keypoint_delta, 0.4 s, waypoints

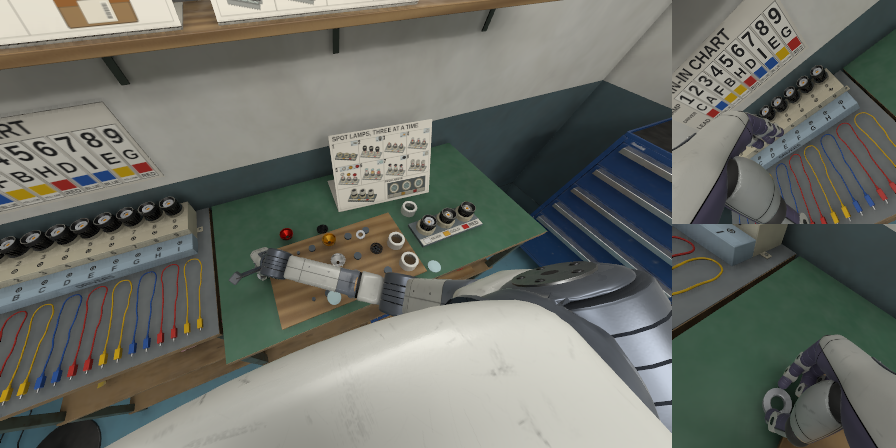R -258 725 305, -19 97 -14, -52 1 85, 14, tips 15 26 124, 15 67 126, 6 44 74, -10 40 66, -22 39 59. L -571 345 89, 0 100 0, 37 0 -93, 96, tips 15 12 123, 21 -106 124, 4 -106 125, -13 -107 122, -28 -104 102. Base. Head -22 55. Camera 746, 0 82 57, 100 0 0

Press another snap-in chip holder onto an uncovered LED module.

R501503500503501497498501505t500500500i500500500m500500500r500500500l500500500 L501500500 B500500500 E500500
